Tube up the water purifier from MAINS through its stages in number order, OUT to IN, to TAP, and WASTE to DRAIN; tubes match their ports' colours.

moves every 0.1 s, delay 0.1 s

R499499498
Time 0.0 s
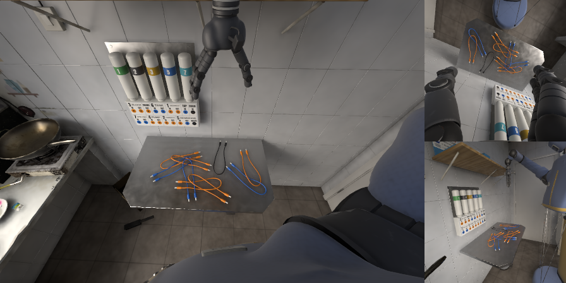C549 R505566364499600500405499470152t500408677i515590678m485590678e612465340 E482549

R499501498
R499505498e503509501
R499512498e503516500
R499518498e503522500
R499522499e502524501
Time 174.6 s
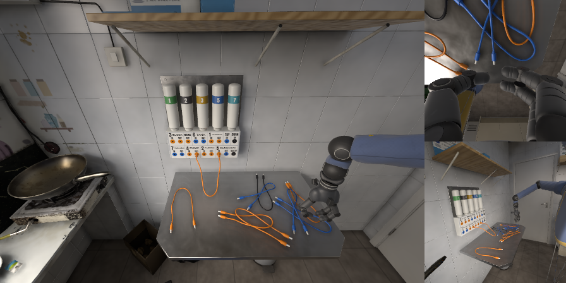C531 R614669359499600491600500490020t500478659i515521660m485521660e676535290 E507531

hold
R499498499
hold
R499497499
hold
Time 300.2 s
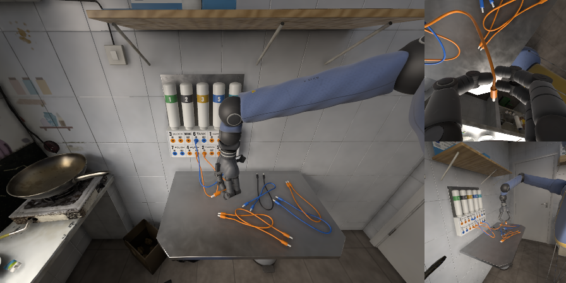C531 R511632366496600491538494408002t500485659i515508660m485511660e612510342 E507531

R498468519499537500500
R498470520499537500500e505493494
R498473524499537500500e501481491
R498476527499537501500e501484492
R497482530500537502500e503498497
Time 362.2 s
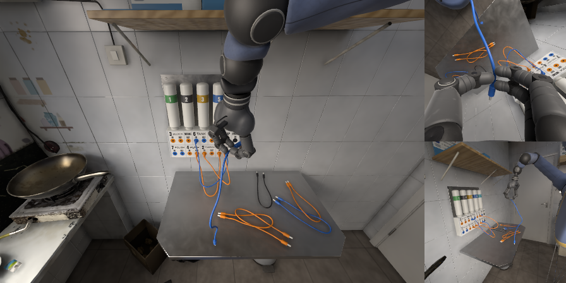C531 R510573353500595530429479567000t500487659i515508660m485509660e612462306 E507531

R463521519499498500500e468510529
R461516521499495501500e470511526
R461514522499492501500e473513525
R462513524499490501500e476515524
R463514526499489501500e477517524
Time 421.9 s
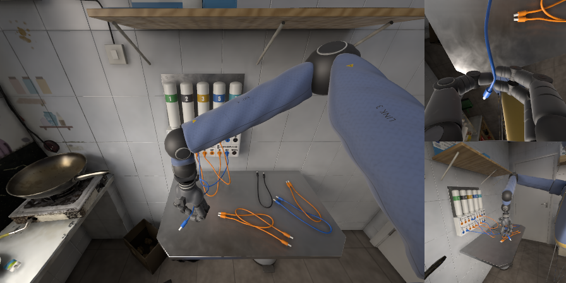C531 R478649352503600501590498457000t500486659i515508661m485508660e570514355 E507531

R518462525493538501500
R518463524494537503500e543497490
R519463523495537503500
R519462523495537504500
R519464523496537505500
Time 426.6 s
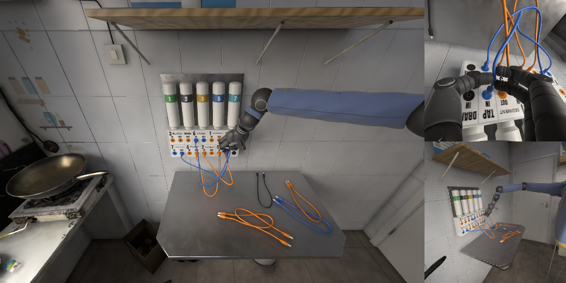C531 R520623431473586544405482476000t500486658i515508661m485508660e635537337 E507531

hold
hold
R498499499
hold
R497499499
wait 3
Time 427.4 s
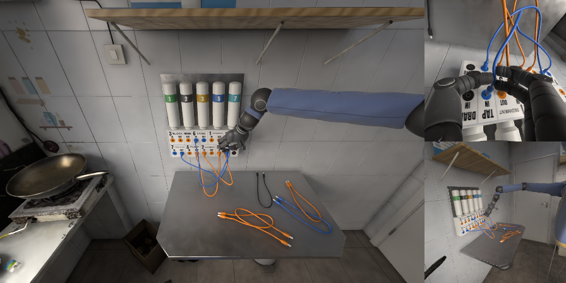C531 R520623431473586544405482476000t500486658i515508661m485508660e634537337 E507531

R499499500
R499499501
R498499501
R498499501
R498499501
R498499502
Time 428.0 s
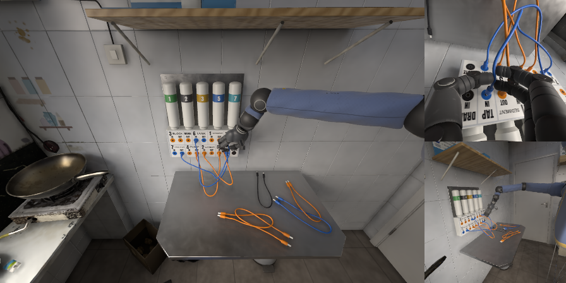C531 R520624432473586544405482476000t500486658i515508661m485508660e634537337 E507531

R499499502
hold
R500498502
hold
hold
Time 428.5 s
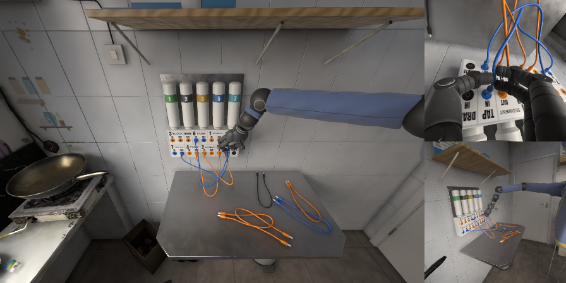C531 R520624433473586544405482476000t500486658i515508661m485508660e633537338 E507531

hold
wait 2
R498498498
R499498496e503500498
R499498495e503500498
R499498495500500500500e503500498
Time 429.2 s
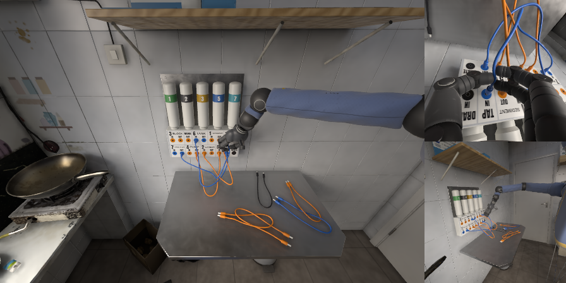C531 R520624433473586544405482476000t500486658i515508661m485508660e634537338 E507531

R499497496
R499497497
hold
hold
R499499499
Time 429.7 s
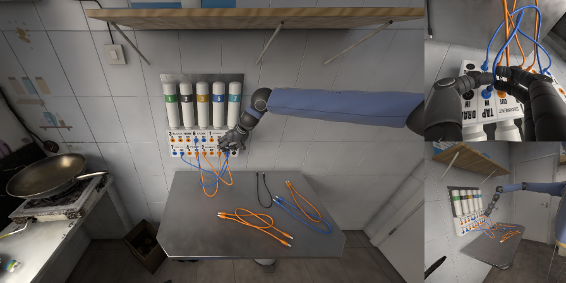C531 R520623431473586544405482476000t500486658i515508661m485508660e634536337 E507531

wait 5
R500498499
hold
hold
hold
R498499499
R497499499
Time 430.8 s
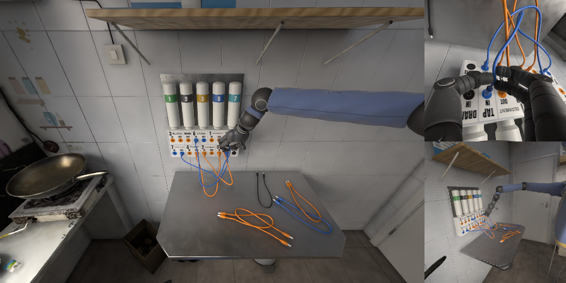C531 R520623431473586544405482476000t500486658i515508661m485508660e634536337 E507531

hold
R498499500
R499499501
R499499501
R499499501
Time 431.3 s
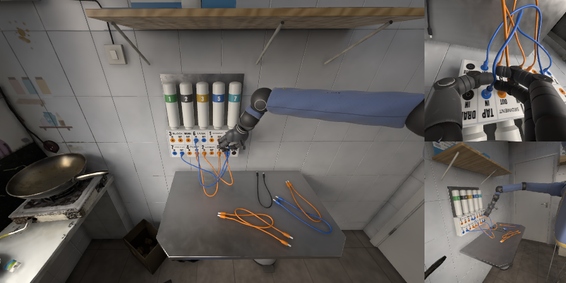C531 R520623432473586544405482476000t500486658i515508661m485508660e634536337 E507531

R499498501
R499498501
R498498501
R498499501
hold
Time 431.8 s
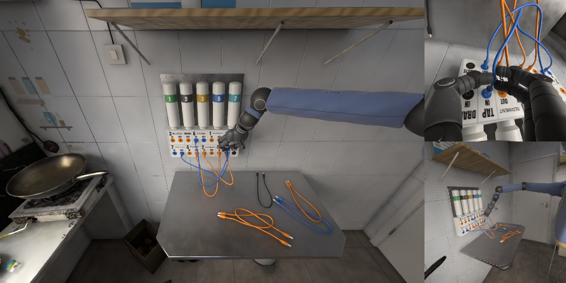C531 R520623433473586544405482476000t500486658i515508661m485508660e634536337 E507531

hold
hold
hold
R499499500
hold
R498500500
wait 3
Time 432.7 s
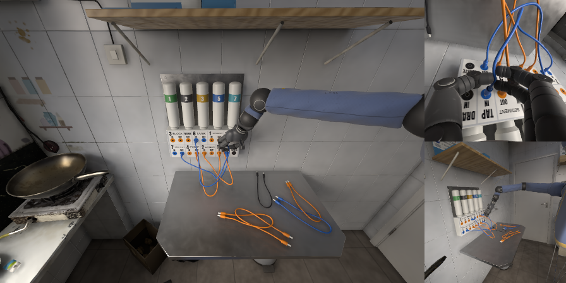C531 R519624433473586544405482476000t500486658i515508661m485508660e633537338 E507531

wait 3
R499499499
R499499497
R500498495
R500497493
R500496493
R500496495
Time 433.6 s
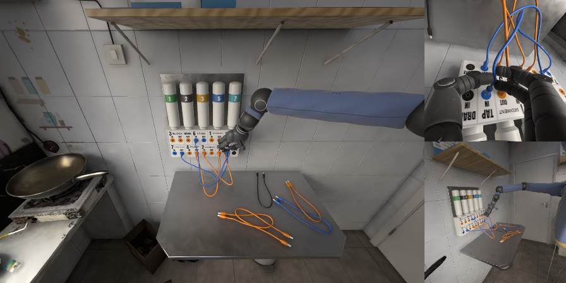C531 R520623431473586544405482476000t500486658i515508661m485508660e634537337 E507531

R500497497
hold
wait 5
R498498500
hold
R498499500
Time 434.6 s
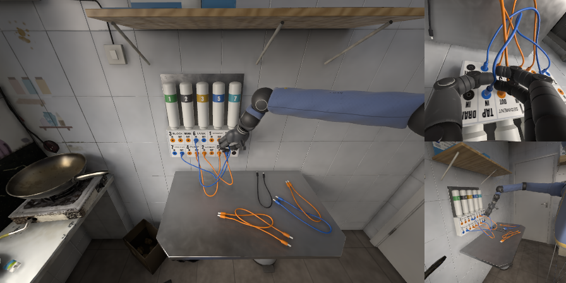C531 R520623431473586544405482476000t500486658i515508661m485508660e635536337 E507531

R498499501
R498499501
R498499501
hold
hold
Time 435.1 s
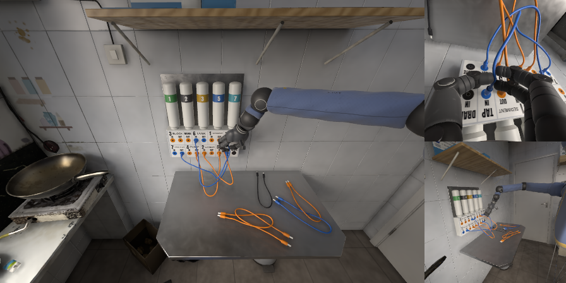C531 R520623431473586544405482476000t500486658i515508661m485508660e634536337 E507531

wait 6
R498499500
hold
R498499501
R498499501
R498499501
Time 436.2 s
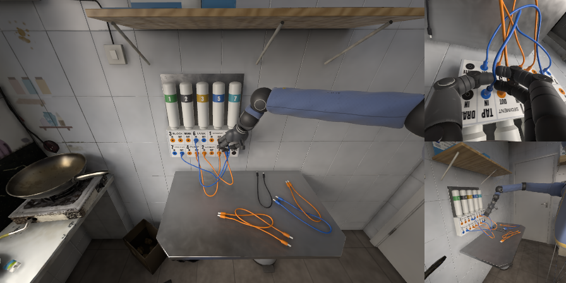C531 R520623432473586544405482476000t500486658i515508661m485508660e634537337 E507531

R499499501
R499499501
R499499501
R499498501
R499498501
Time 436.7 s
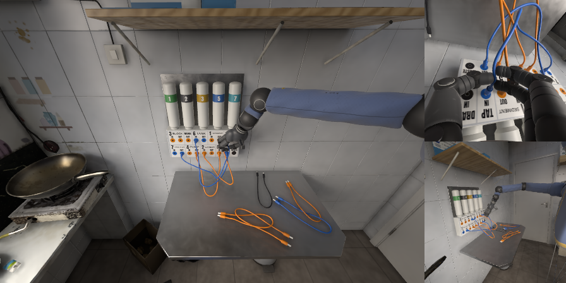C531 R519623433473586544405482476000t500486658i515508661m485508660e633537338 E507531

hold
hold
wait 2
R499499498
R499499496
R499498495
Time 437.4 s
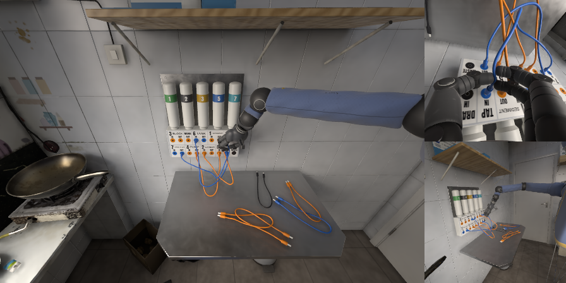C531 R519623433473586544405482476000t500486658i515508661m485508660e633537338 E507531

R500498494
hold
R499498497
hold
hold
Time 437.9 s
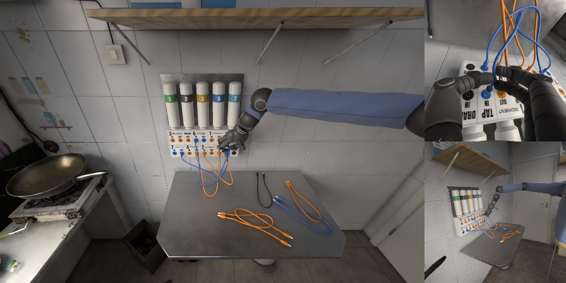C531 R520623431473586544405482476000t500486658i515508661m485508660e634537337 E507531

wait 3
R498499500
R498499501e500500500
R498499501e500500500
R498499501e499501501
hold
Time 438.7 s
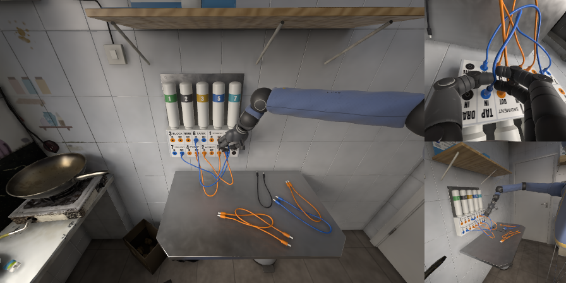C531 R519623432473586544405482476000t500486658i515508661m485508660e634536337 E507531

R499500500
hold
R499499500
hold
hold
hold
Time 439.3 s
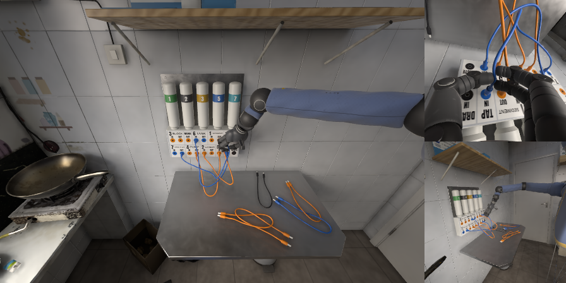C531 R519624432473586544405482476000t500486658i515508661m485508660e633536337 E507531

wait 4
R499499500
hold
R499499500
R499498500
R499498501
R499499501
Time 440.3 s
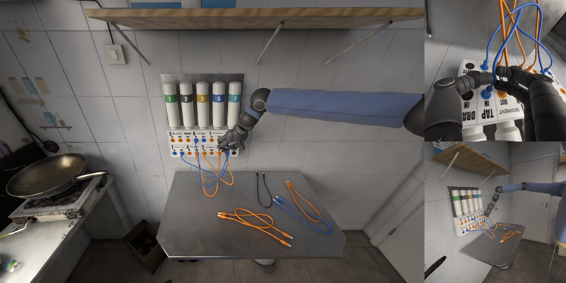C531 R520624433473586544405482476000t500486658i515508661m485508660e633536338 E507531

R499499501
R499499501
hold
R498499501
hold
R499499501
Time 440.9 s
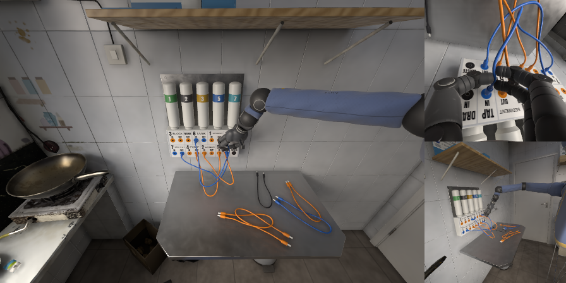C531 R519624434473586544405482476000t500486658i515508661m485508660e633537338 E507531

hold
hold
hold
R498500502
R498501503
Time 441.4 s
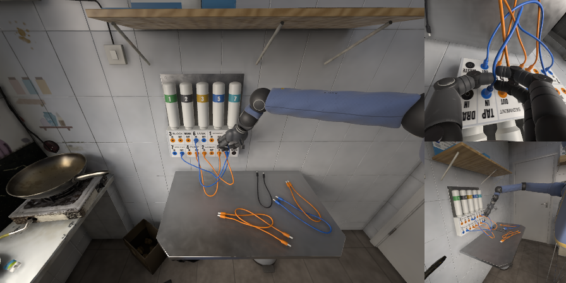C531 R519624434473586544405482476000t500486658i515508661m485508660e633537338 E507531

R498499504
R499496505
R500497505
R500501505
R499501506
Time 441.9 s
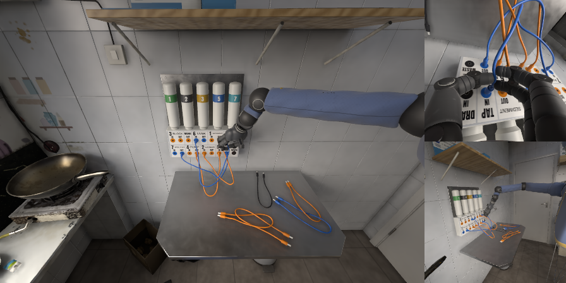C531 R519624436473586544405482476000t500487658i515508661m485508659e632537339 E507531

R499499506
hold
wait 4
R500497503
R500497501
Rt500501500i500499499m500499500
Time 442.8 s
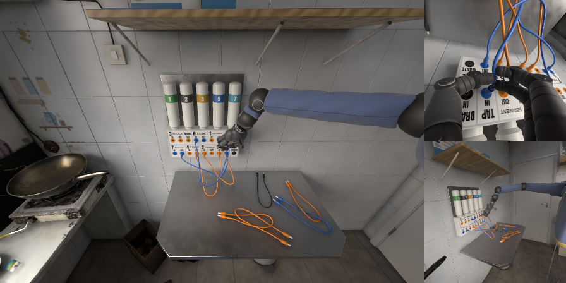C531 R519624436473586544405482476000t500487658i515508660m485508659e632537339 E507531

Rt500498500i500504499m500504500
Rt500496501i500508500m500507501
R499499502t500496501m500507501
Rt500496501i500506500
Rt500498500m500502500
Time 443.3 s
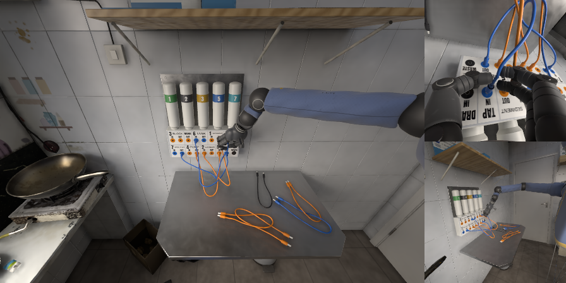C531 R519624436473586544405482476009t500483659i515515660m485515660e632537339 E507531

hold
R499498499499500499500t500501500i500501500
R500498501496500492500i500499500
R500497502494500484500
R499496503492499478500i500498500e440465524
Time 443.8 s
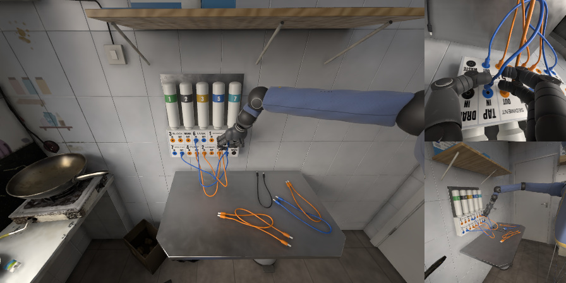C531 R520624437479589540404488476012t500482659i515518660m485516660e623532343 E507531

R499496503492496475500e432464523
R500496503494490477500e438460515
R502498502497484481500e451458505
R503499501500483486500e465463499
R503502499500486490500t500499500i500499500
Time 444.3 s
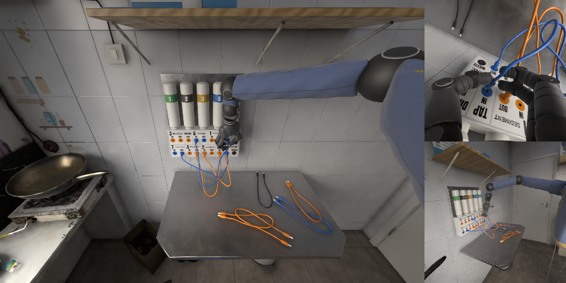C531 R522623438506595532409518463011t500483659i515517660m485516660e601514348 E507531

R502501499500492494500
hold
hold
Rm500499500
Ri500499499
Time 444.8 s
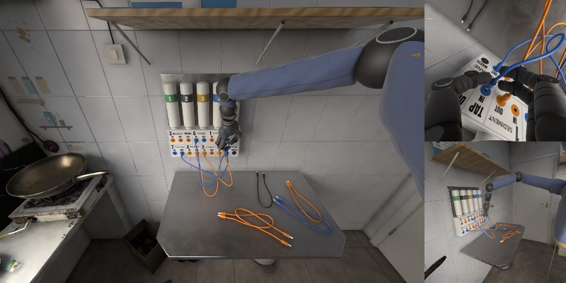C531 R522622438510594533417526451012t500482659i515516660m485516660e596508347 E507531

R499501499m500499501
Rm500500501
hold
hold
R498501498t500505500i500495500m500495500
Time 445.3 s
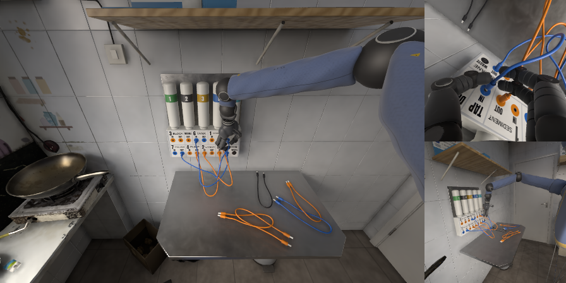C531 R522622439510594533417526451011t500482659i515516660m485516660e596508347 E507531

R497500499
R497500502t500505500i500495500m500495500
R498500506t500498500i500495500m500499500
R499501508i500495500
R499501509i500495500
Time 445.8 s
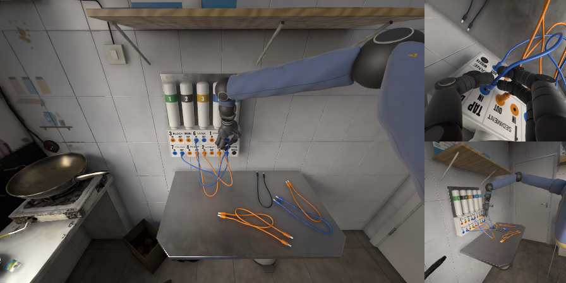C531 R522622439510594533417526451004t500486659i515511660m485514661e595509348 E507531

R498500509i500495500
R498499508i500494500m500497499
R498499508t500508496i500495496m500490495e495501502
R499499508t500516491i500490492m500483491
R500498508t500520487i500487489m500478487
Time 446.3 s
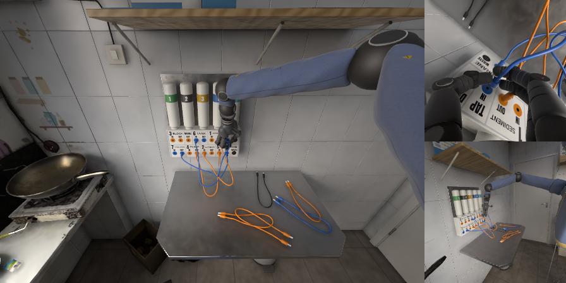C531 R522623442510594532418526449003t500485658i515504660m485518662e593509349 E507531

R501498507t500515491i500489493
Rm500477488
hold
Ri500490494
Rt500513491
hold
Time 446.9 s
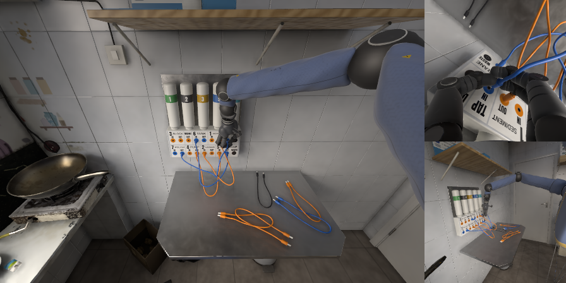C531 R522623443510594533418526449000t500492655i515500656m485519661e593509349 E507531

R499499505
R500500503
R501501501
R500501502
R499500505
R500499507
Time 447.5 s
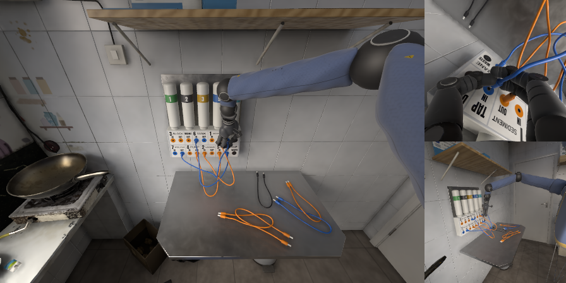C531 R523623443510594533418526449000t500492655i515500656m485518661e595509349 E507531

R501498507
R502499507
R502501507
R501502507
R500502507
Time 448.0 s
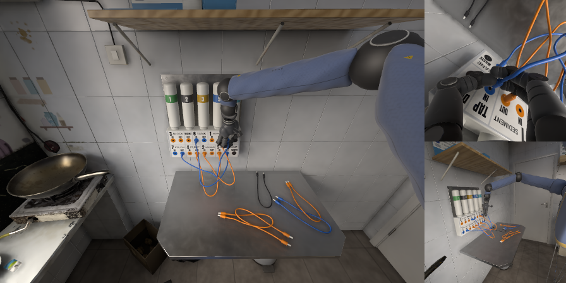C531 R523623444509594533418526449000t500492655i515500656m485519661e595510349 E507531

hold
R500500508
hold
hold
hold
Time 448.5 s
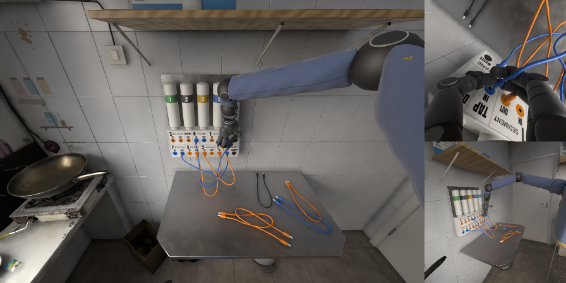C531 R523623444509594533418526448000t500492655i515500656m485519661e595510349 E507531

R499500505
R498499502t500513492m500479490
R499499502t500507495i500497497m500482491
R499499502t500495501i500510501m500493496
Rt500487504i500515502m500501498
Rt500486505i500518504m500501499
